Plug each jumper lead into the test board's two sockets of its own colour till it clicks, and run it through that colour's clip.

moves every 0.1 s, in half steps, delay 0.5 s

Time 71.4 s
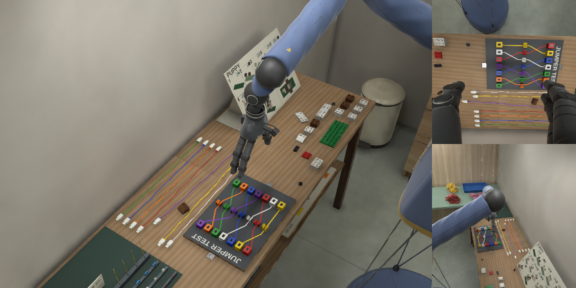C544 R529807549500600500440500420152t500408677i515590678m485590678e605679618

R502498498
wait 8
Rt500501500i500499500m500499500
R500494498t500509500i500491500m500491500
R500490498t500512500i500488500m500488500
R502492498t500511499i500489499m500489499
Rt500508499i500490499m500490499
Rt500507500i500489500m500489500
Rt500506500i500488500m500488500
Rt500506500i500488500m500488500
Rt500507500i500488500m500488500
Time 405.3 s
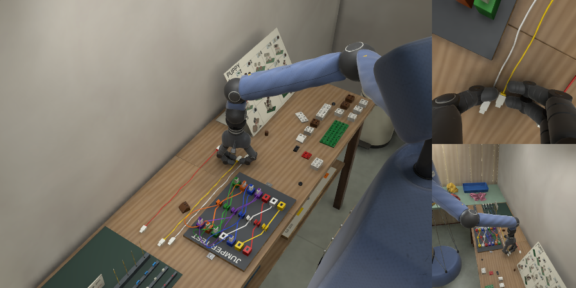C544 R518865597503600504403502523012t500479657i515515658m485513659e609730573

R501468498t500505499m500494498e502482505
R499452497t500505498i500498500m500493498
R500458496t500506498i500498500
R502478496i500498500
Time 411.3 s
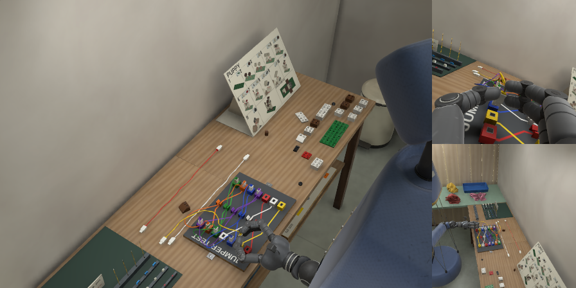C544 R517842494422508562556465575005t500483659i515510659m485512662e666810504

Rt500520486m500476486
hold
R499498497498500499500
R497500497492500499500e517498492
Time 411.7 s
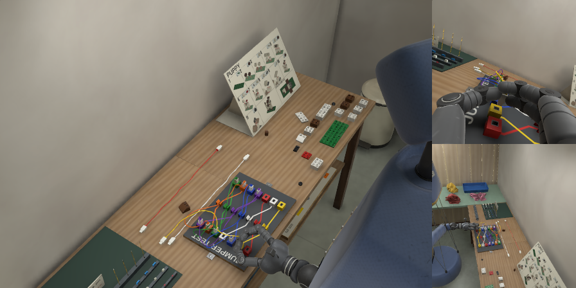C544 R516847494422508562556465575000t500485659i515499654m485514663e668811499

R497502497487498499500e530498482
R500500496490498498500
hold
R500498500500500500500
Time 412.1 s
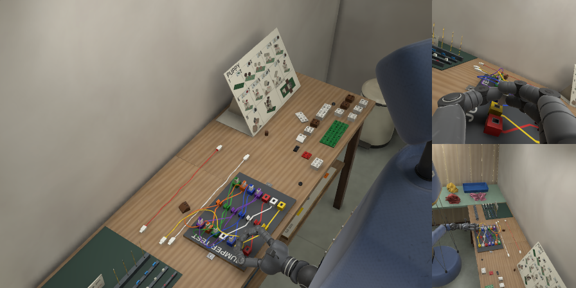C544 R516848494422508561556465575000t500486660i515499654m485514663e668811499

hold
hold
R499498497
R499500497
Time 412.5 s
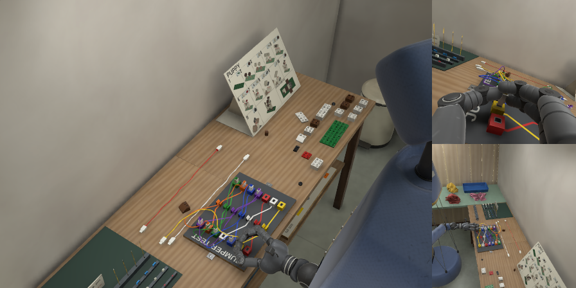C544 R516848493421513560554470578000t500486660i515499654m485514663e672811497

R498502499
R499504502
hold
R498502499
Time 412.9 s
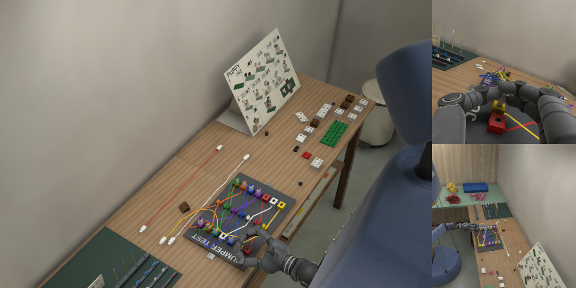C544 R516849494421513560555470578000t500486660i515499654m485514663e672811497

R499502497
R499502497
R501504498
R501506498
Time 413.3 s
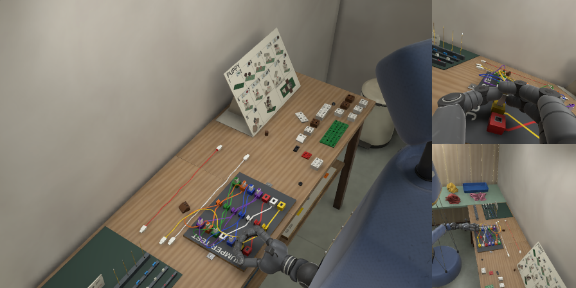C544 R516850494421513560555470578000t500486659i515499654m485514664e672811497

hold
hold
R502508496
R504512495
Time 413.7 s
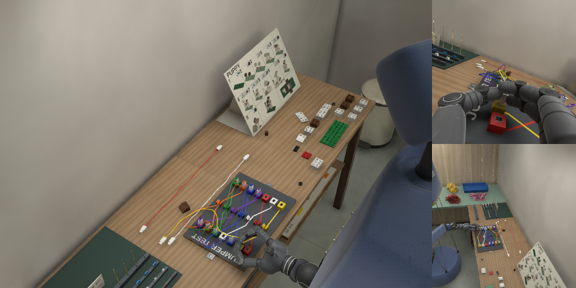C544 R515850494421513560555470578000t500487659i515499654m485514664e671811497

R504516495
R502516496t500518487m500474484
R501512498
hold
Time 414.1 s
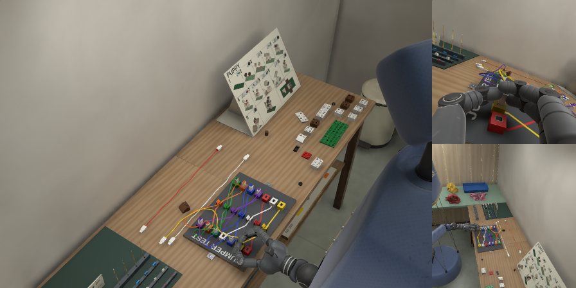C544 R515851494421513560555470578000t500487659i515499654m485515664e671811496

hold
hold
hold
hold
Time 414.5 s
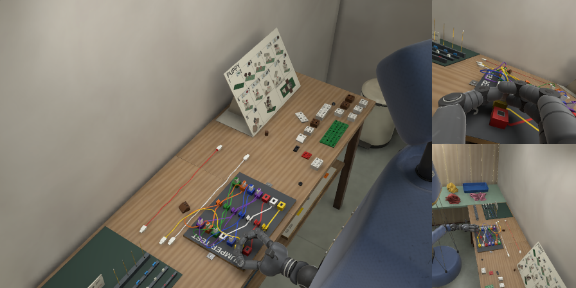C544 R516853494421513560555470578000t500487659i515499654m485515664e672812496

hold
hold
hold
hold
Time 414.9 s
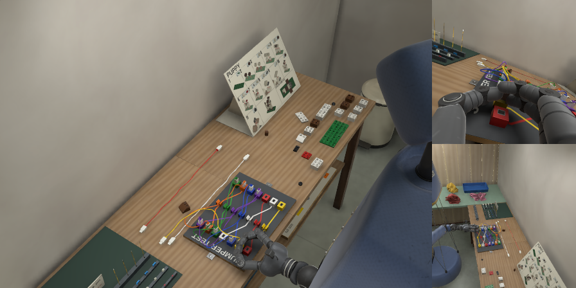C544 R516853494421513560555470578000t500487659i515499654m485515664e672812496

R501502498
hold
hold
Rm500473483
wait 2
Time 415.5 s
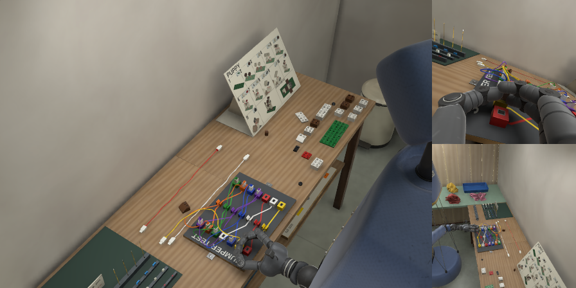C544 R516853494421513560555470578000t500487659i515499654m485515664e672812496

hold
R501500498
R502498496t500514491i500496498m500479488
Rt500505497i500499499m500492496
Rt500499500i500501500m500501500
Rt500498500i500502500m500502500
Rt500496500i500504500m500504500
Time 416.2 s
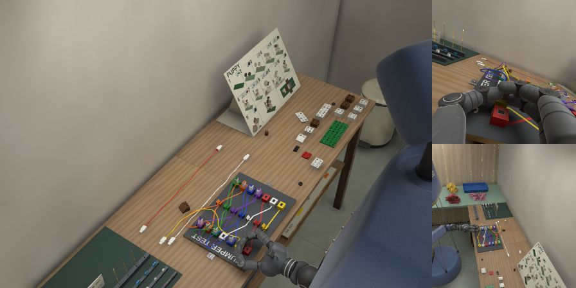C544 R516853494421513560555470578000t500487659i515499654m485515664e672812496

Rt500495500i500505500m500504500
R499498497i500512503m500504498
Rt500498499i500512504m500501497
Rt500500499i500511504m500499496
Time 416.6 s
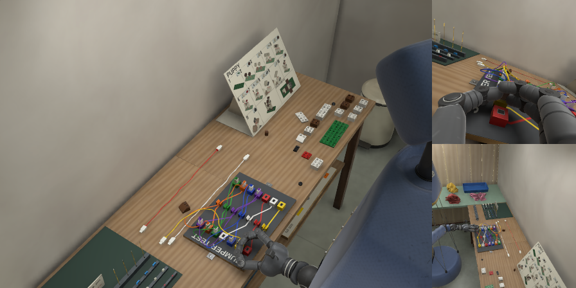C544 R516853494421513560555470578000t500486659i515500655m485515664e672812496

Ri500509504m500498498
Rt500498500i500510504m500500499
R501496498i500509503
R502496496t500497500i500508501m500502499
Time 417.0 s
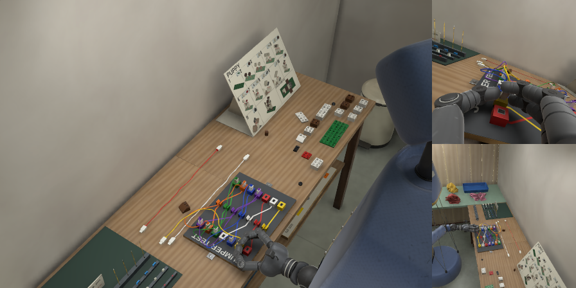C544 R516853494421513560555470578010t500481659i515507656m485520663e672812496

R504492495i500503500
R505488493501500498500
R505484493501498487500i500497499
R505480493500494476500
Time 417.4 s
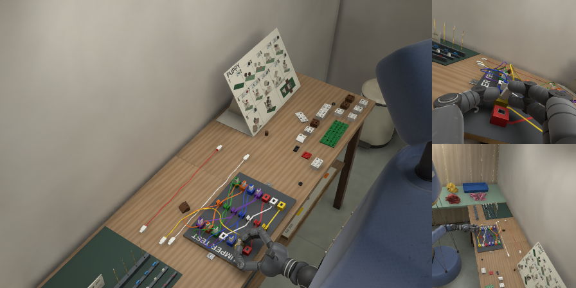C544 R516853494421513560555470578015t500481659i515519660m485518661e672812496

R502476496500492470500
R496476498501490468500
R495480502500490470500i500499500e499478541
R495484502501490474500
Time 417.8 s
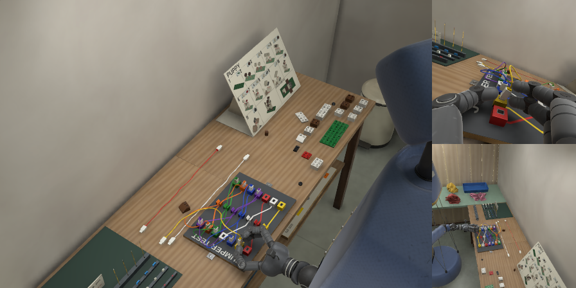C544 R517851493421514560554469578021t500479658i515523661m485520660e673811496

R496490498500494485500
R499494497
hold
hold
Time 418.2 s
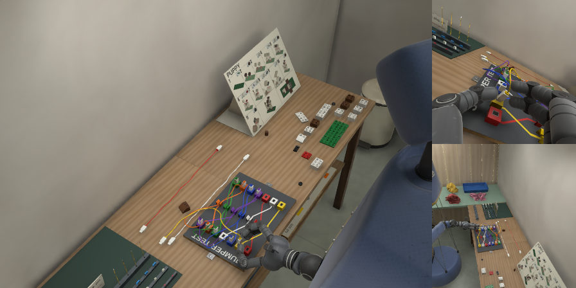C544 R517848493423531555541458581020t500478658i515521660m485520660e674807503

R501498498t500491500i500509500m500509500
R503498499t500489501i500511500m500511500
hold
R501498498t500495500
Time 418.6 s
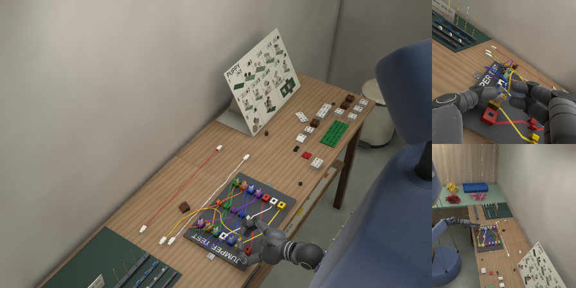C544 R517846493424539553534454582020t500478658i515520660m485520660e674806505

R501498498
R500500500
R500504500502502510500
R498506499504506521500
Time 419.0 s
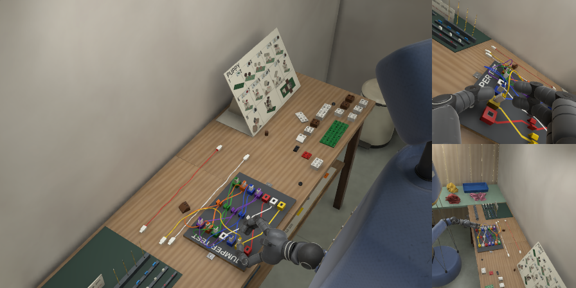C544 R517846493424539553534454582038t500469659i515529660m485529660e674806505

R496508498506508527500
R494510499508508527500
R494510499506506527500
R496508500504504526500
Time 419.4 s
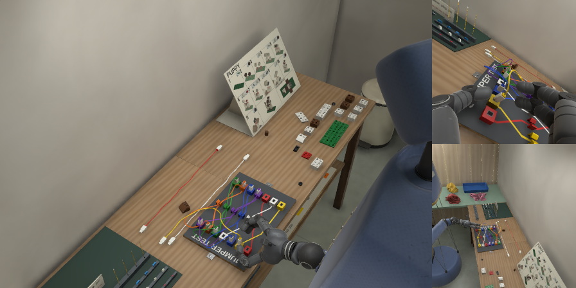C544 R517847494424536553535455582042t500467659i515531660m485531660e674806505

R495508502503502517500e488508493
R490508502503502508500e487506501
hold
R498500499
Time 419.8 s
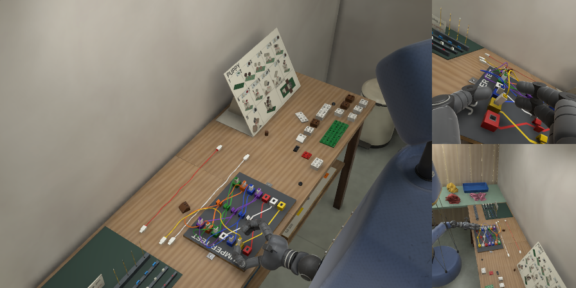C544 R516849494421519558548460578042t500467659i515531660m485531660e673810499

hold
Rt500507500i500495500m500495500
hold
Ri500495500m500495500
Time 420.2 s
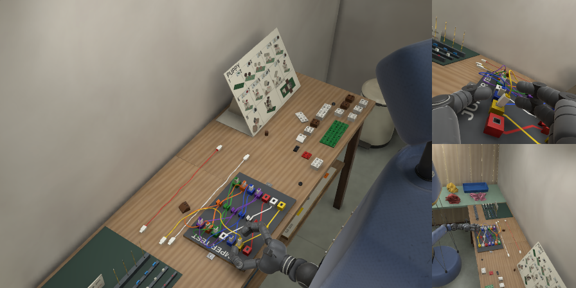C544 R514850495421511560552463577042t500467659i515531660m485531660e671811497

Rt500503500i500495500m500495500
Ri500495500m500495500
Rt500502500i500495500m500495500
Rt500503500i500495500m500495500
Rt500504500i500495500m500495500
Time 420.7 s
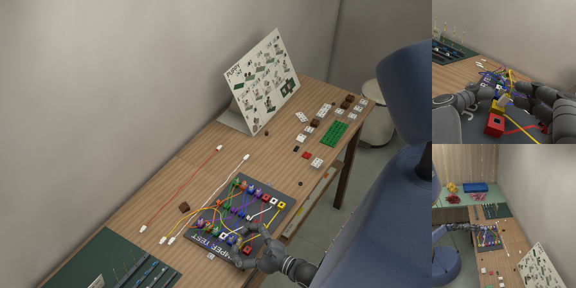C544 R514851495421511560552463577031t500473659i515527660m485527660e671811497

Rt500504500i500495500m500495500
Rt500504500i500495500m500501500
Rt500504500i500495500m500501500
Rt500504500i500495500m500502500
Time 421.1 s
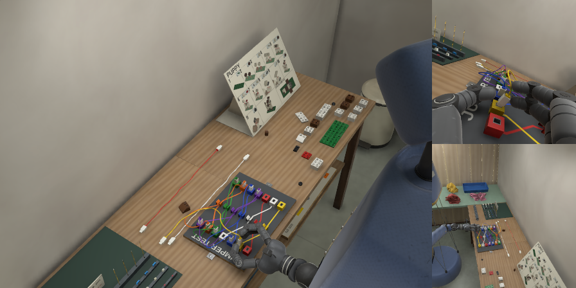C544 R514850495421511560552463577024t500475659i515521660m485521660e671811497

Rt500504500
Rt500504500
Rt500500499m500499499
Rt500501498i500498499m500497499
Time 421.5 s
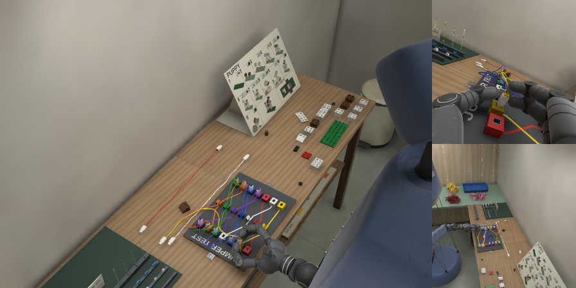C544 R514850495421511560552463577015t500480659i515516660m485520660e671811497

Rt500502500i500499500m500497500
Rt500503500m500496500
Rm500496501
Rm500495500
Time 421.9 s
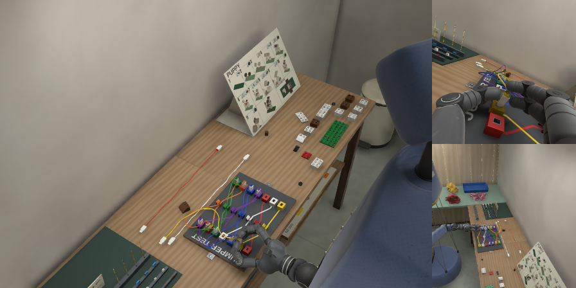C544 R514850495421511560552463577010t500484659i515513660m485520660e671811497

Rt500501499i500498499m500499499
Rt500504498i500495498m500497498
Rt500507496i500493497m500495497
hold
Rt500504498i500497498m500496498
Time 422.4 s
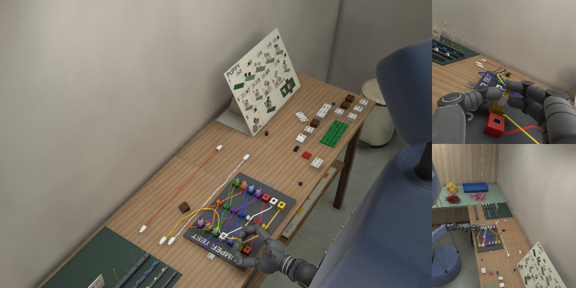C544 R514850495421511560552463577006t500486659i515512660m485516660e671811497

Rt500501499i500500501m500498499
Rt500501500i500501501
hold
Rt500501500
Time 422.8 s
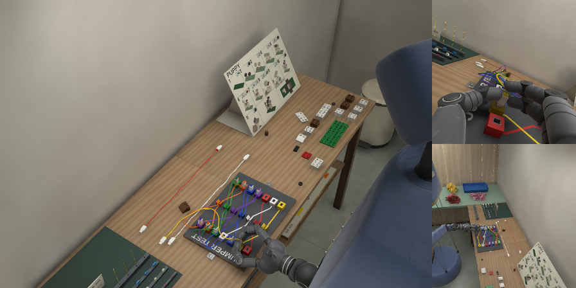C544 R514851495421511560552463577002t500487658i515508659m485516660e671811497

hold
R500498496
Rt500503498i500498499m500496499
Rt500506497i500496498m500494498
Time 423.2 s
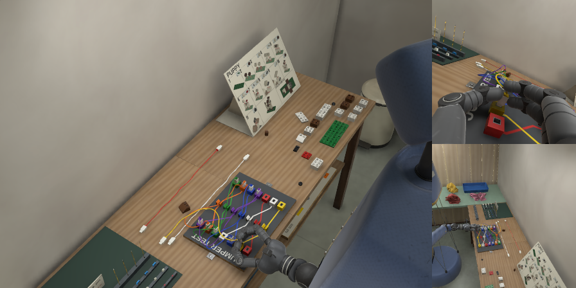C544 R514850495421511560552463577003t500487658i515508660m485516660e671811497

Rt500509495i500494496m500492496
Rm500492496
R499498497i500496498
R498498495
hold
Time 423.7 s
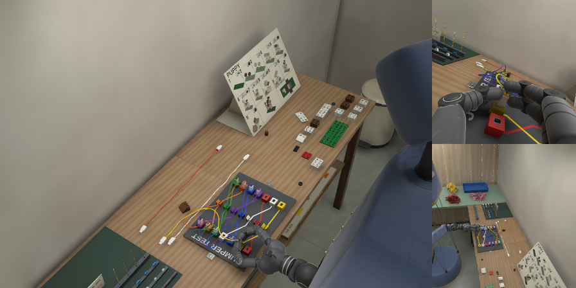C544 R514850495421511560552463577002t500487658i515508659m485516660e671811497

Rm500491496
R499500497t500509495i500495498m500489496
R500502496t500511494i500494497m500488495
R500502496t500513492i500492496m500486494
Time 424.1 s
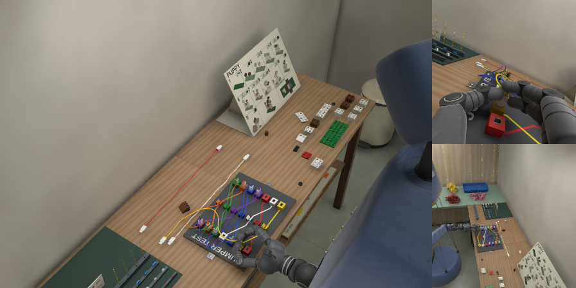C544 R514851495421511560552463577000t500489658i515505658m485516660e670812497

Rt500514490i500490494m500484492
Rt500516489i500489493m500482491
Ri500488493m500481491
Rt500516489
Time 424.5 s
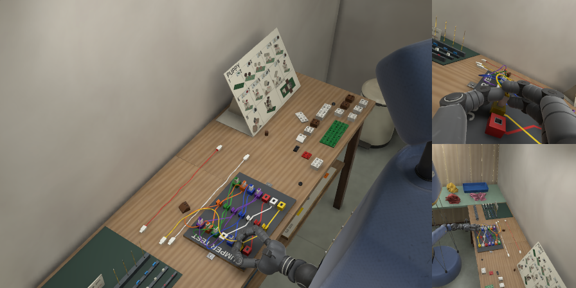C544 R514851495421511560552463577000t500490658i515505658m485517660e670812497

R499502497503500499500
R500502496503500497500
R500502496506500496500
R498502495509500495500
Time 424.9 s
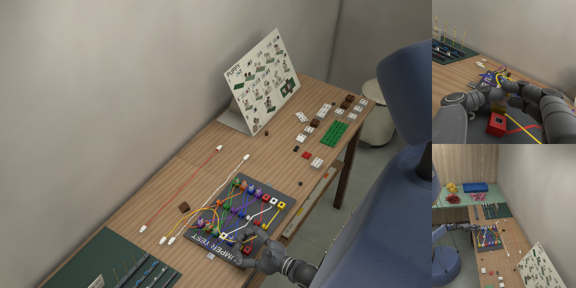C544 R514851495421511560552463577000t500491657i515504658m485517660e670812497

R498504495507500494500
R500508496
R502512496
R502516496
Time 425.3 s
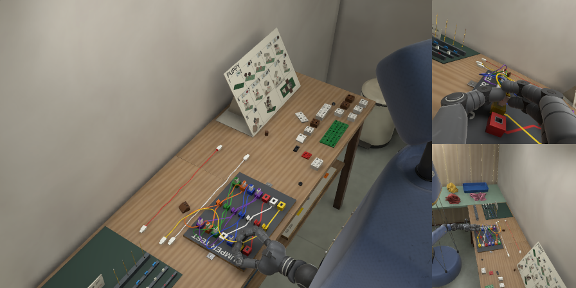C544 R514851494421511560552459575000t500491657i515504658m485517661e670812496

R502516496
hold
hold
R500514496505498498500
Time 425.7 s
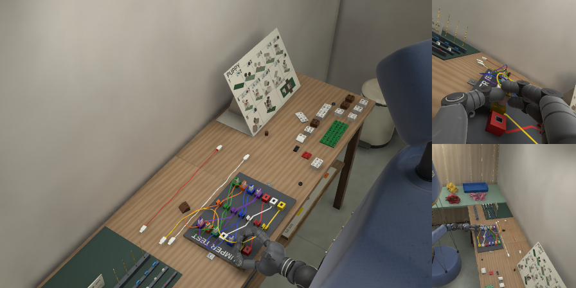C544 R514852494421511561551456574000t500491657i515504658m485517661e670812496

R500514496509498495500
R500516496506500496500
R502518496
R501516498
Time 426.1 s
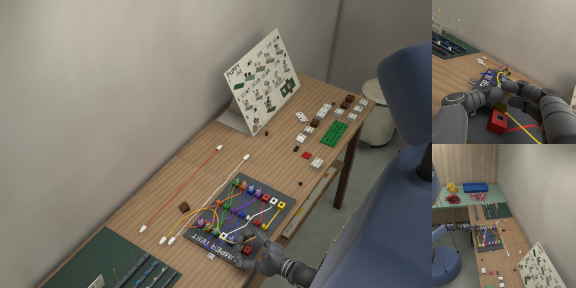C544 R514852494421512561551456574000t500492657i515504658m485517661e670813495

hold
hold
R502506496
R502498496m500480490
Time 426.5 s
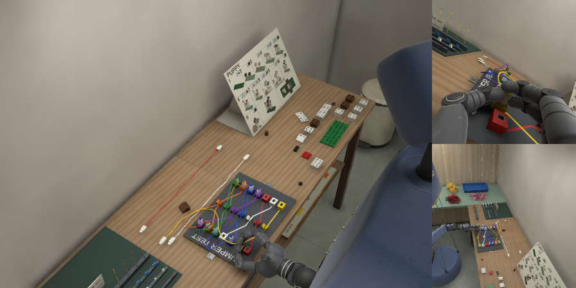C544 R514853494422511561550452572000t500492657i515504658m485517661e669813494

R501498498t500510493i500494496m500484493
Rt500500498i500504500m500493497
Rt500492501i500511502m500498499
Rt500491501i500513502m500499499
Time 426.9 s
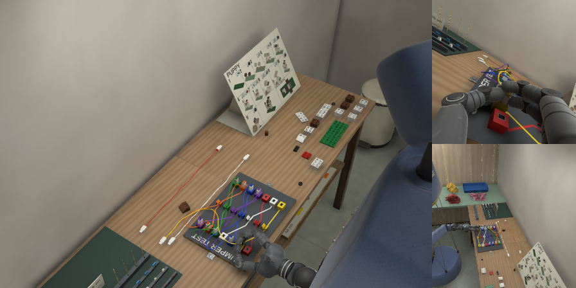C544 R514853494422512561549452573000t500492657i515504658m485517661e669813495

Rt500491502i500513503
Rt500493501i500506501
Ri500501500m500498499
R500500496503500499500t500494501i500501500m500500499
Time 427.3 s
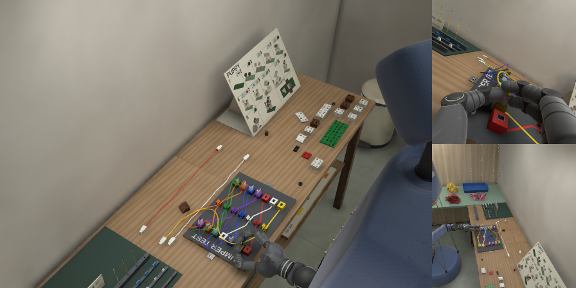C544 R514853494422511561550452572001t500489657i515507658m485517661e669813495

R500498496t500495501m500501499
R500496496
Rm500500499
Rt500499500
